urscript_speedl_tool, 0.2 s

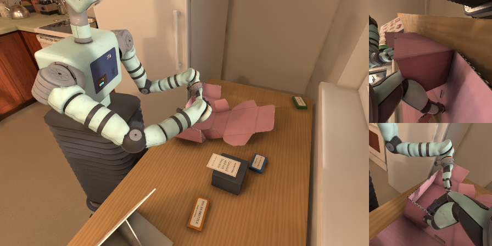R 7 654 780, -38 93 5, 32 7 95, 0, tips 13 35 103, 18 45 104, 3 46 104. L 120 689 978, 70 71 -11, 25 -10 96, 52, tips 13 -10 106, 18 -72 106, 3 -77 105. Base. Camera 1497, -1 63 77, 100 2 0

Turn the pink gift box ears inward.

speedl(in_tool([0.000, 0.000, 0.000, 0.00, 0.00, 0.00]), a=5) # right
rq_move(255) # right
set_thumb([-0.001, -0.075, 0.030]) # right
set_index([0.009, 0.041, 0.015]) # right
set_middle([-0.002, 0.038, 0.018]) # right
speedl(in_tool([0.001, -0.007, 0.003, 0.00, 0.00, 0.00]), a=5) # left
rq_move(165) # left
set_thumb([0.002, -0.030, -0.011]) # left
set_index([0.000, 0.024, -0.011]) # left
set_middle([-0.001, 0.021, -0.005]) # left
set_base([0.000, 0.000, 0.00])
